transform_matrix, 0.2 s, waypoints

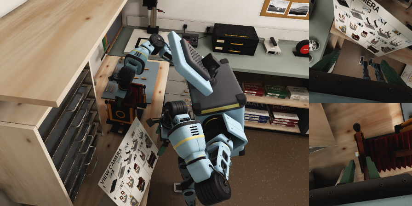R 521 -62 269, 24 -6 -97, -26 -96 0, 30. L 317 289 352, 26 0 -97, 0 -100 0, 110. Base. Camera 388 923 1175, -5 -73 -68, -100 4 3
right matrix: 0.936 -0.263 0.235 0.521 -0.257 -0.965 -0.059 -0.062 0.242 -0.005 -0.970 0.269; gripper: 0.030
left matrix: 0.966 -0.001 0.259 0.317 -0.001 -1.000 -0.002 0.289 0.259 0.001 -0.966 0.352; gripper: 0.110
base: 0.000 0.000 0.000

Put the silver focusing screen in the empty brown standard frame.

right matrix: 0.936 -0.263 0.236 0.520 -0.256 -0.965 -0.059 -0.062 0.243 -0.005 -0.970 0.271
left matrix: 0.966 -0.001 0.260 0.317 -0.001 -1.000 -0.002 0.289 0.260 0.001 -0.966 0.353
